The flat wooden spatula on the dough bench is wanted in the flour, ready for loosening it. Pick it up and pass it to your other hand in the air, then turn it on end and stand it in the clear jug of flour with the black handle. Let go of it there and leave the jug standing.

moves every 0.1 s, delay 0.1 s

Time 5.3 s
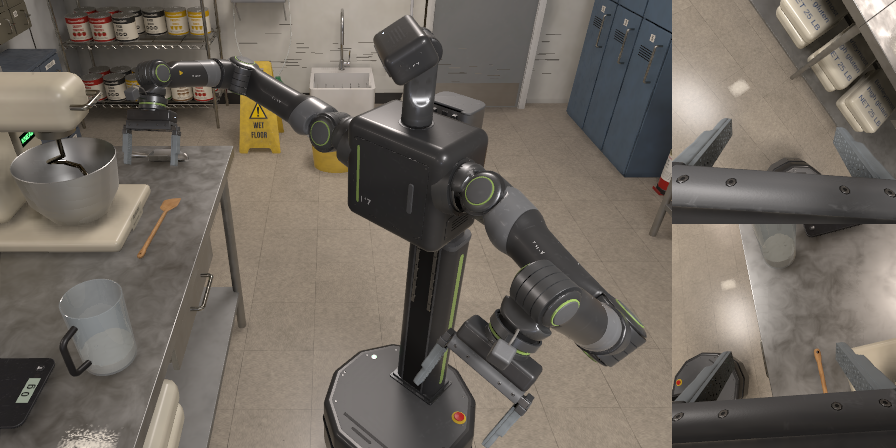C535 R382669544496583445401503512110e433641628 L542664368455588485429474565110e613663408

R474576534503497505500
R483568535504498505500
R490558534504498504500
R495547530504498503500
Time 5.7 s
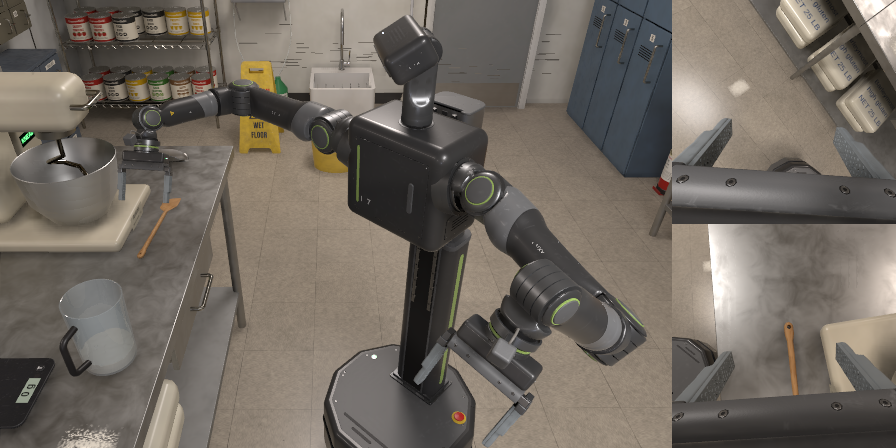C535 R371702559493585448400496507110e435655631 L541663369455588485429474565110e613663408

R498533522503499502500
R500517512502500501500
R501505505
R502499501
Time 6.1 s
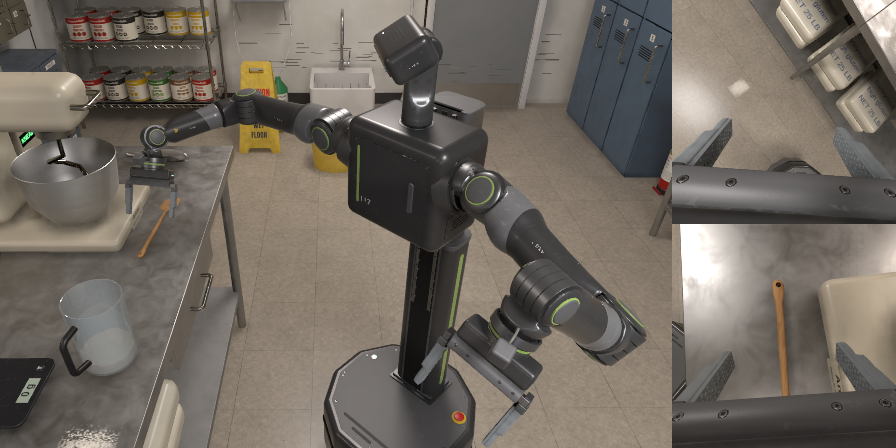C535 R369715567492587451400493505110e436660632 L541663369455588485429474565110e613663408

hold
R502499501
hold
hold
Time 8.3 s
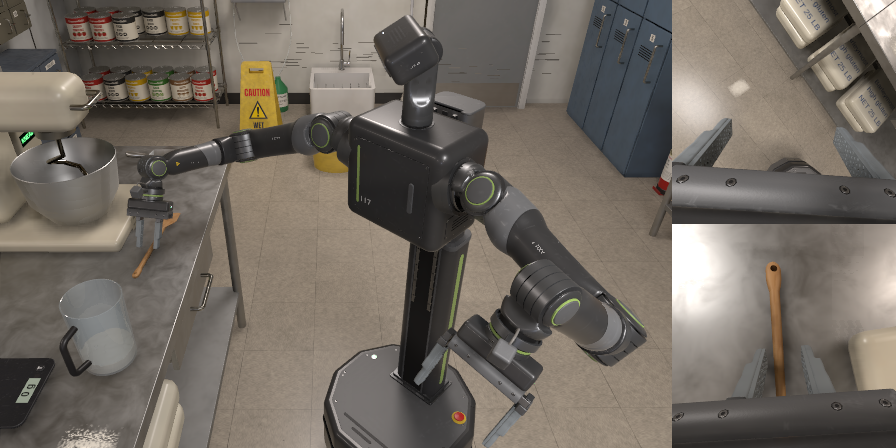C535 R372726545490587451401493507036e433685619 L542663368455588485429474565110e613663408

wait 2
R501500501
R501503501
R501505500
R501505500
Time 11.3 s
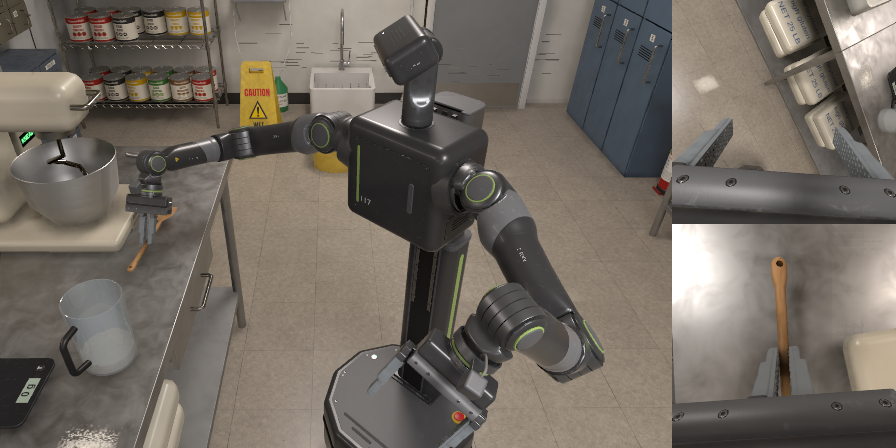C535 R372719544490587451401492506010e431680619 L518666366441580492426449543094e589673404

R507461468500491509500 L442500507514489509463
R508466458500489512500 L443500511514491508500
R508467454499488513500 L443499515513492507500
R508465454498488512500 L445498518513492506500
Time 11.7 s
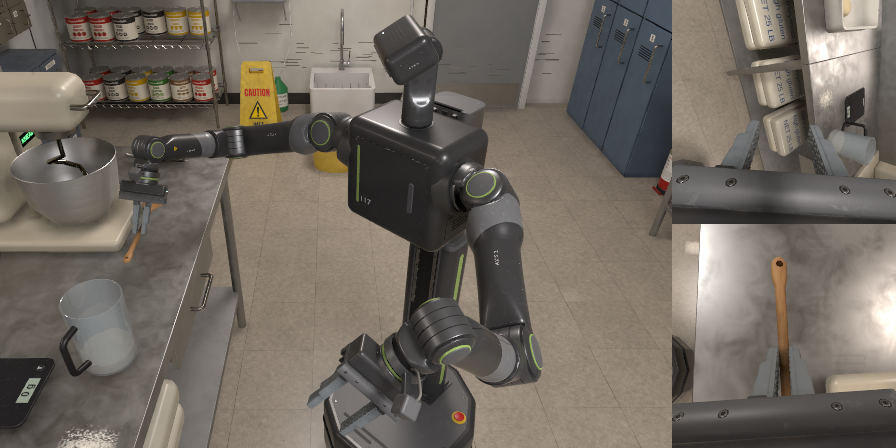C535 R374702528484585449403476491010e425682608 L491666370432573499428433519050e566676406

R509465455496488511500 L446497522513493504500
R510465455495488510500 L448496525512494503500
R512466454494486507500 L450496529512495503500
R515467453493484505500 L452496531512496502500
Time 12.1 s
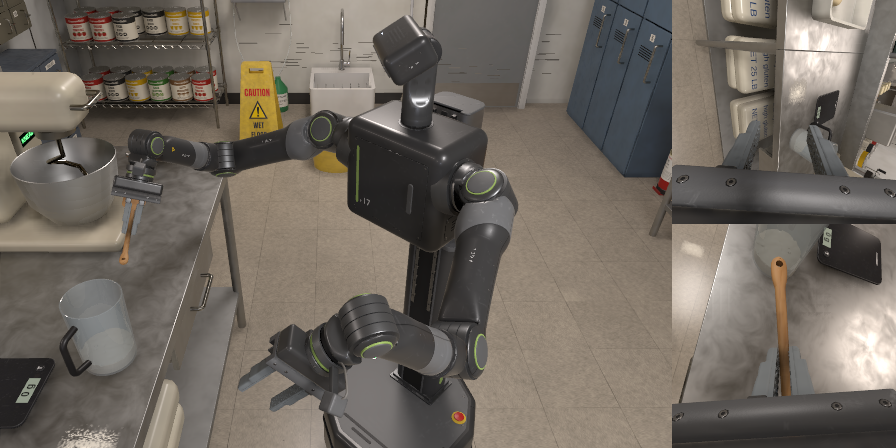C535 R377687507481579441412460475010e420685588 L466665380428569506431428497050e546676412

R518468452492483504500 L453495533511496501500
R520470454492482503500 L455495536510496501500
R518476462493484501500 L457495538510496500500
R515482472494488501500 L459494540509497499500
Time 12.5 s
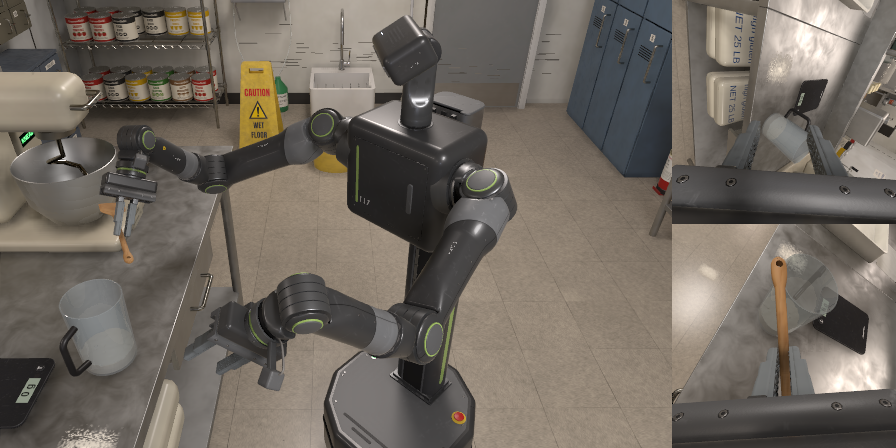C535 R384674486495571430423453458010e417684569 L444664395426566513432429481050e529674422

R510489486496493501500 L462494543509498499500
L464495545509497498500
L466495547507497498500
R501499501 L468495548507498498500
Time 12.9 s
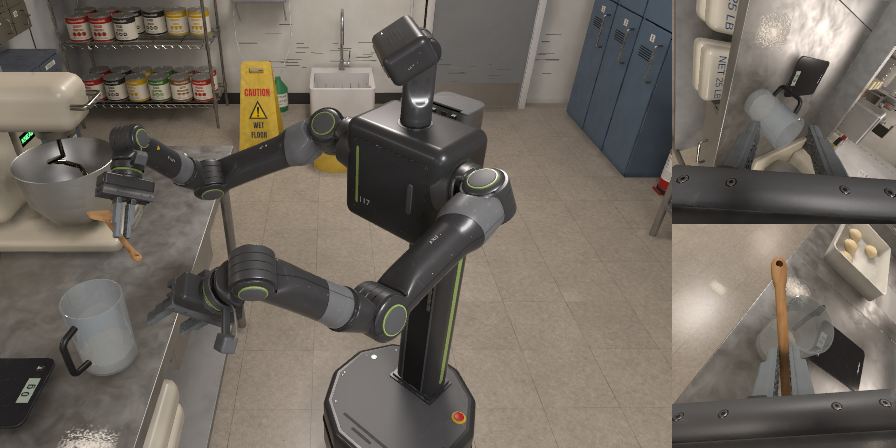C535 R387670481501567426427450453010e417683566 L427662415428567519431435468050e516670433

L470496549507498497500
R502499499 L472496550506498497500
L475496552506498497500
L478497553505499497500
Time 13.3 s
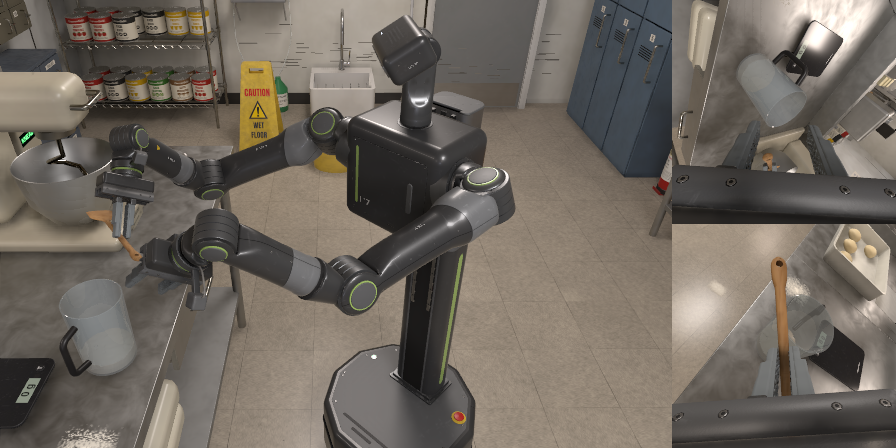C535 R387671480501567426427450453010e417683565 L412660437430568523430442460050e505666447

L481498554504499496500
L483498554504498496500
L486499549503499497500
L491500540502499497500
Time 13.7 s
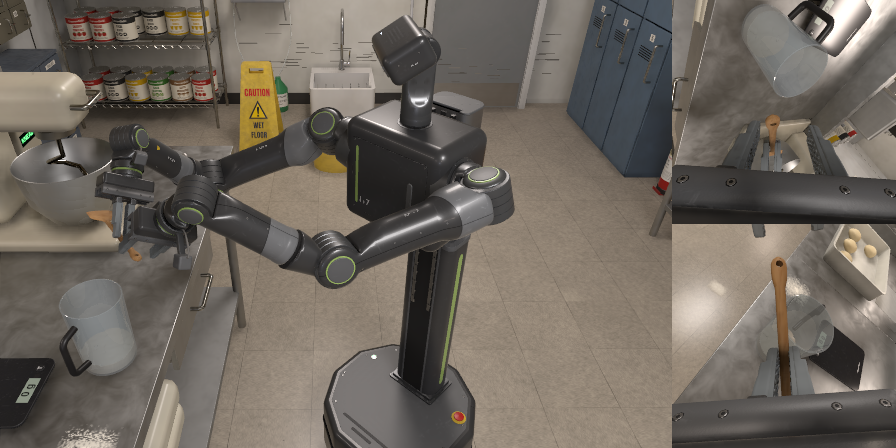C535 R387671481501567426427450454010e417683565 L403660461434570526427449454050e499662460

L497499523
L501499507501500500500
hold
hold
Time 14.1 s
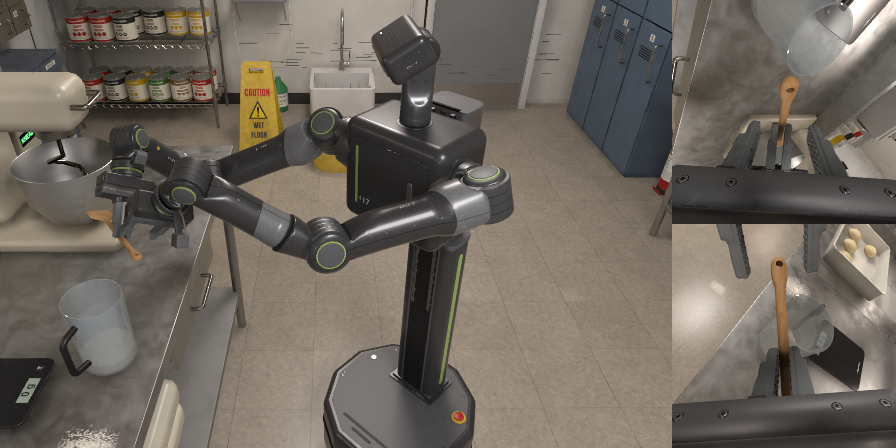C535 R387671481501567426427450454010e417683565 L401660470435571527426451453050e497662464

hold
hold
L503499501
L504499501
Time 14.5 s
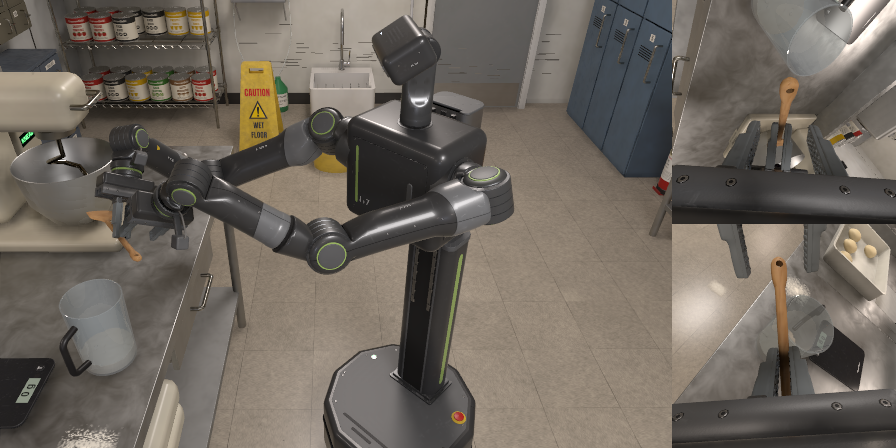C535 R387671481501567426427450454010e417683565 L401660470435571527426451453050e497662464

hold
L503499500
hold
hold
L497508499499500500492
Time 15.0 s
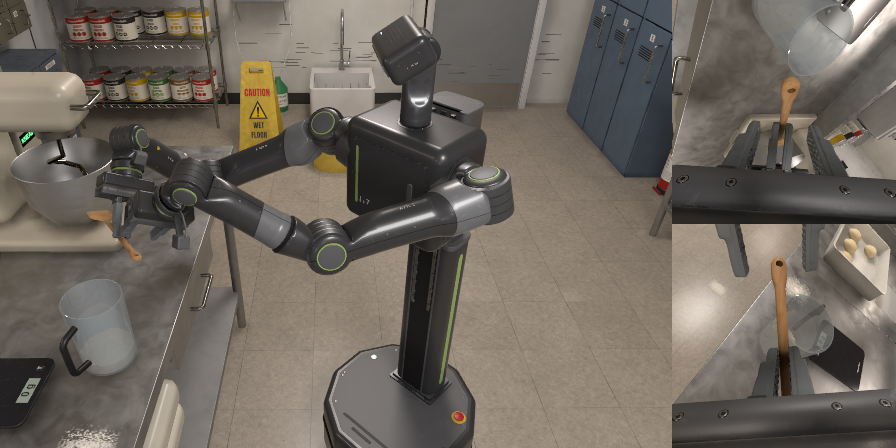C535 R387671481501567426427450454010e417683565 L401660470435571527426451453050e497662464

L491517497
L490520497499501500500
L491518497
L494513497500500500500
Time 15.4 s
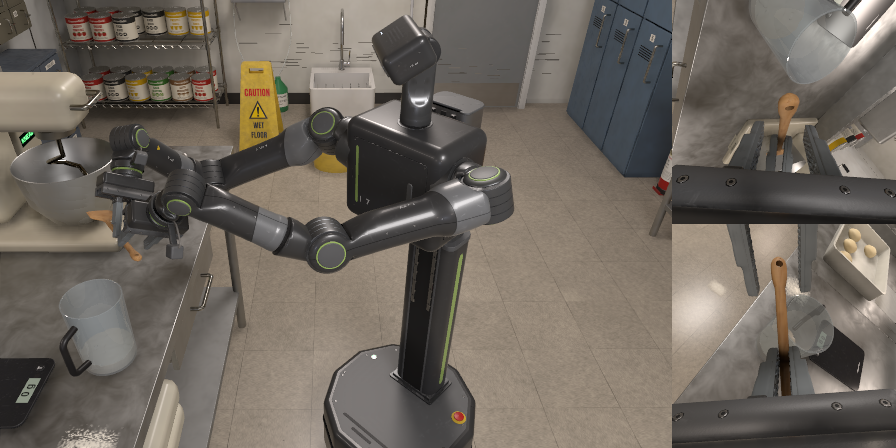C535 R387671481501567426427450454010e417683565 L397668468436572527426451454042e497661465

L498508498
L501503499
hold
L503499501
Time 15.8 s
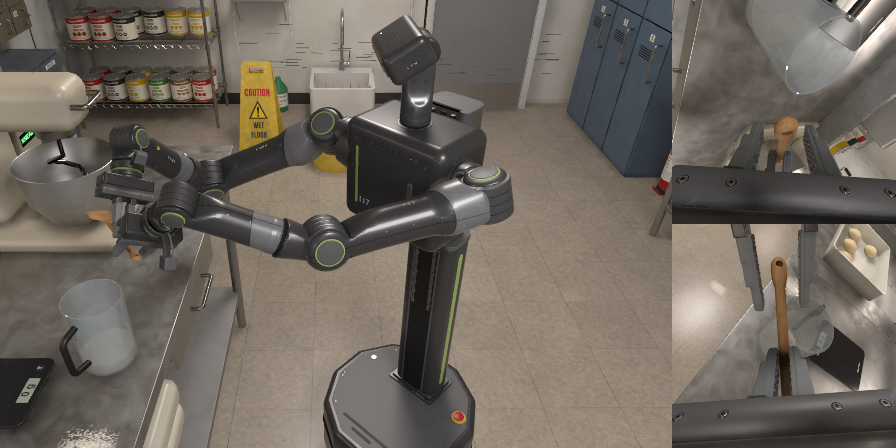C535 R387671481501567426427450454010e417683565 L395671467436572527426451454042e497660465

L503499501500500500460
L503500501500500500460
L503499500500500500460
hold
L503499500500500501462
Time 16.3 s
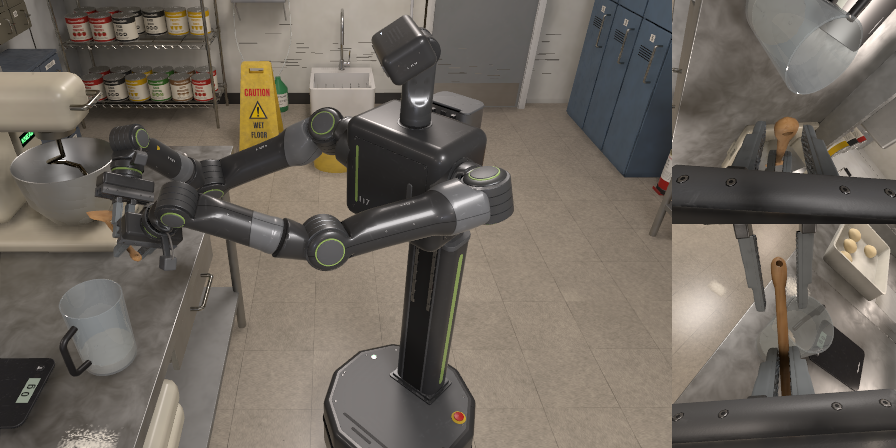C535 R387671481501567426427450454010e417683565 L395671467436572527426451454024e497660465

hold
L503499501
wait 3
R502499500500500500535
L503499501500500500500
hold
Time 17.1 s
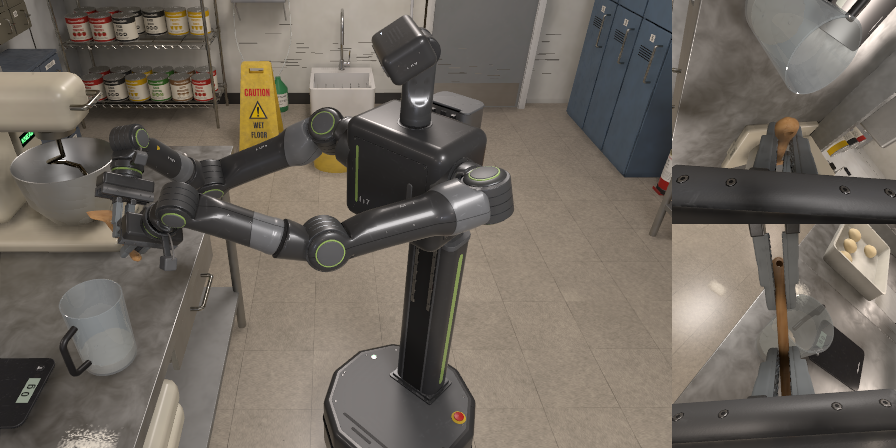C535 R387671481501567426427450453010e417683565 L395671468436572527426451454011e497661465

hold
hold
hold
hold
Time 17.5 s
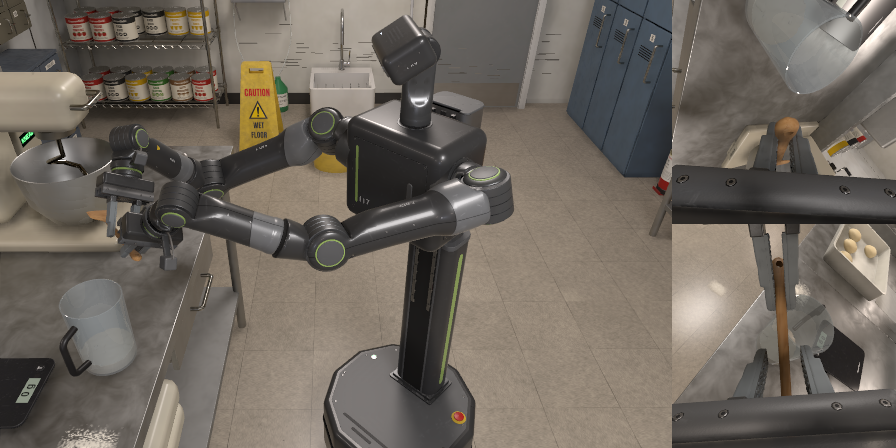C535 R387671481501567426427450453045e417683565 L395671468436572527426451454011e497661465

hold
R502495505
R501488512
R499480522 L504493497497502501500
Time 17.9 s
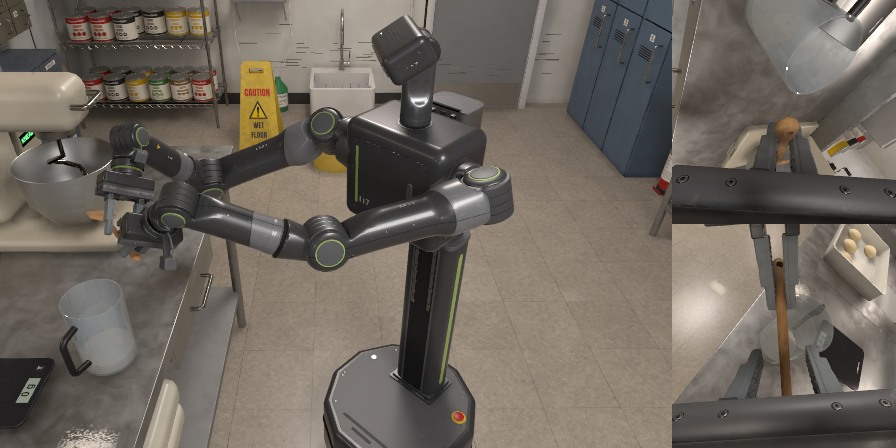C535 R387669483501567426427450453045e416682567 L395671468436572527426451454011e497661465

R498473531 L505482492490506502500
R496471536 L507470487484511503500
R492473538 L509460483480515504500
R491477534 L510457480477516505500
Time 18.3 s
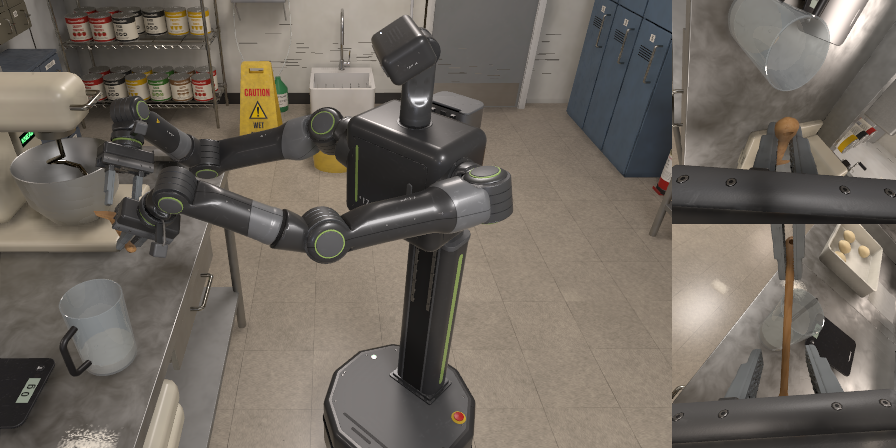C535 R384657498501567426427450454045e414671582 L396659462437575521423440479011e497650462

R493482526 L510457482477517506500
R497489516500500500540 L510459485478517506500
R500495507500500500540 L509461487478518506500
R501499501501500500540 L507464489477518506500
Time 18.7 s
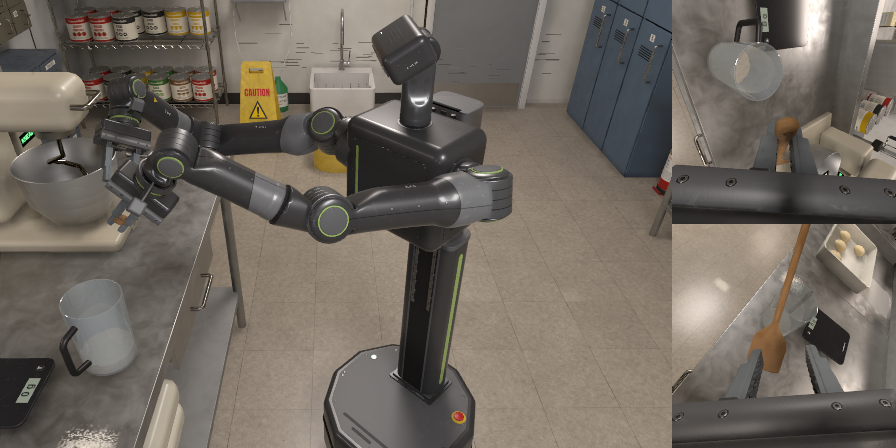C535 R382652506501567426427450454048e414666588 L399641455434574512429434522011e498638460

R502499500501500500540 L505467491478518507500
R502499500500500500540 L504472493479519507500
R502499501500500500533 L503474494479519508500
L500478495478518509500
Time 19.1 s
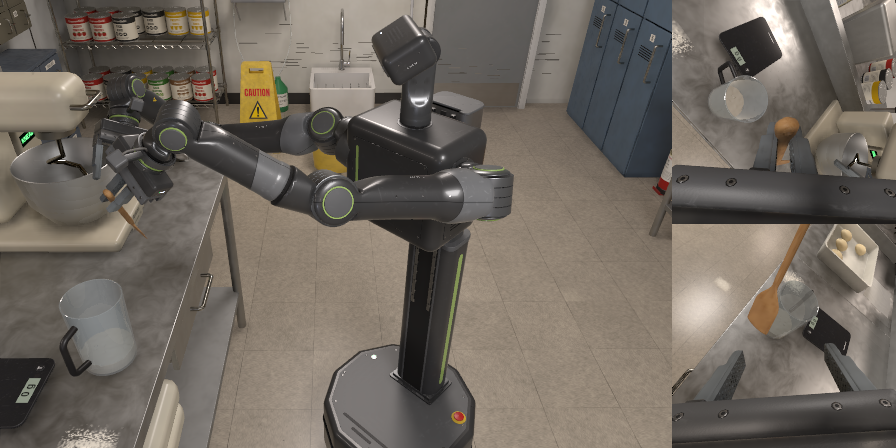C535 R381652506501568427427451453085e414665588 L399628451429570507448441562011e500630459

L498482496478518509500
L496486497479518509500
L495489497479518509500
L493492497478517510500
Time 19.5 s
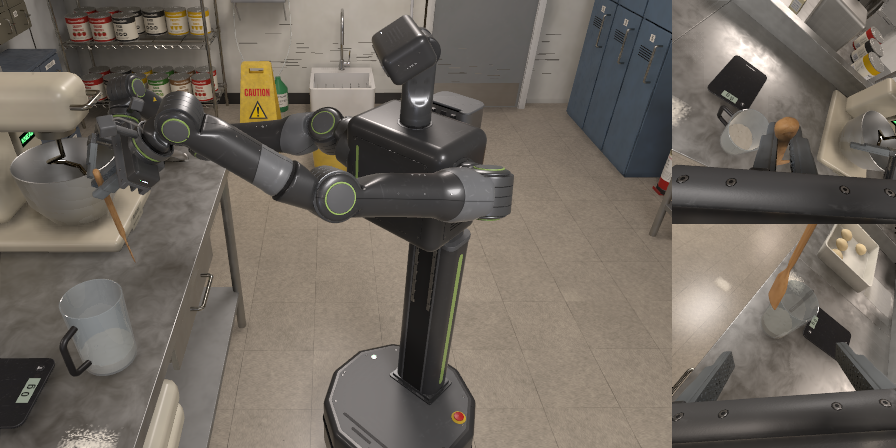C535 R381652506501568427427451453110e414665588 L396622449422562506477462590011e500628458

L491495498478516511500
L491498499480514510500
L493499499483512508500
L496499500488508506500
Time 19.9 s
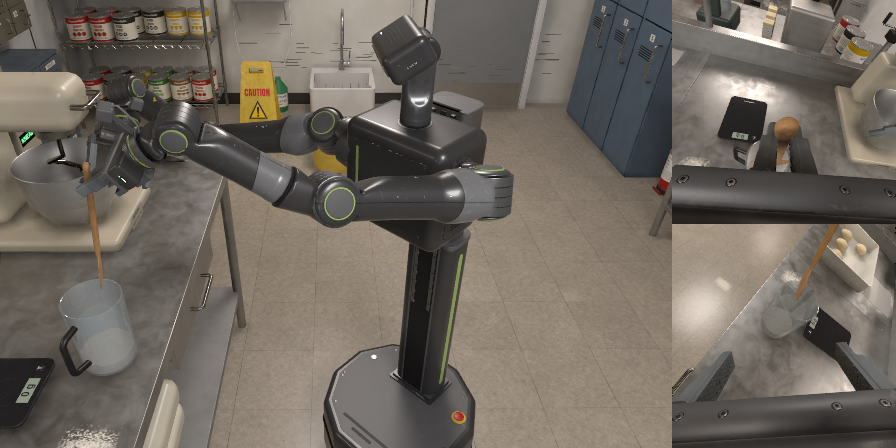C535 R381652506501568427427451453110e414665588 L391620448414551506502490600011e500631458

hold
hold
L504500501500500500500
R502499500
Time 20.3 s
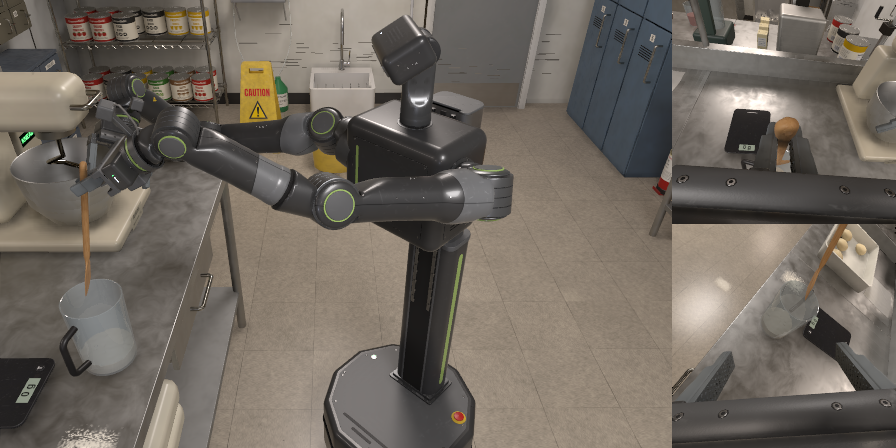C535 R382652506501568427427451453110e414665588 L390620448413550506505495600011e500632458

hold
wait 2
R503498499 L506500501
hold
L504500500
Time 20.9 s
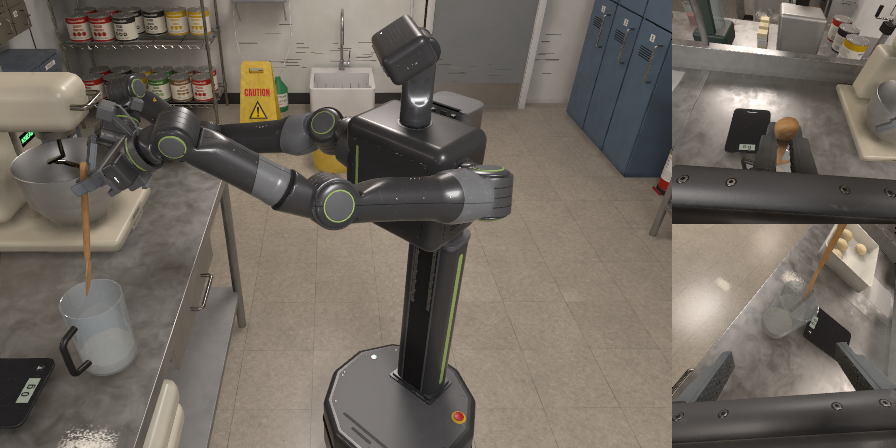C535 R382652506501568427427451453110e413665587 L391621448413550506504495600011e499633457

hold
hold
L503513501
L502528501
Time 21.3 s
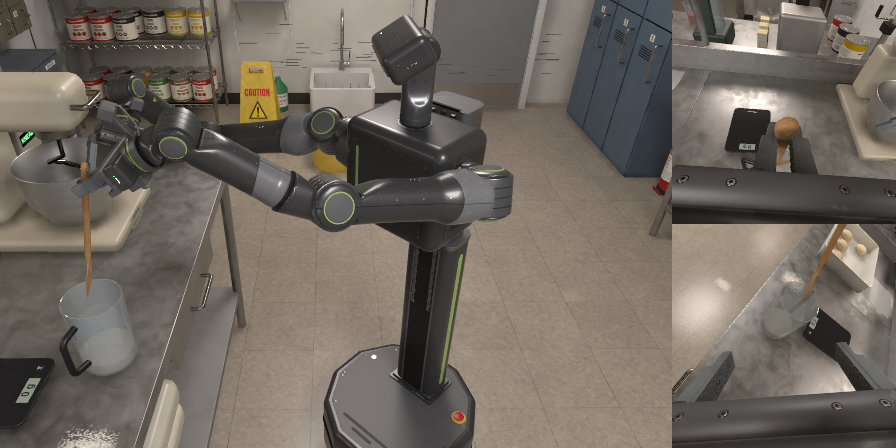C535 R382652506501568427427451453110e413665587 L391621448413550506504495600011e499635457

L501543500
L502551500500501499500
L503555500
L503552501
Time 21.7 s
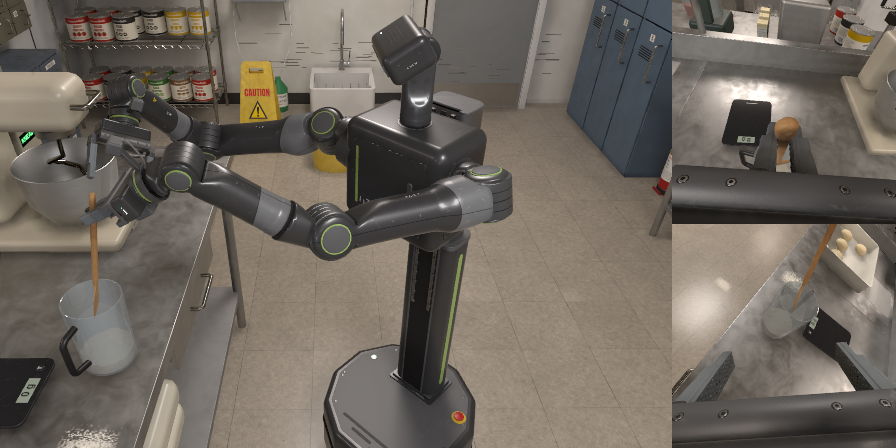C535 R382652506501568427427451453110e413665587 L390641448414550507505495600011e499656457

L503544501
R502499501 L503535501
L503526501
L503518500
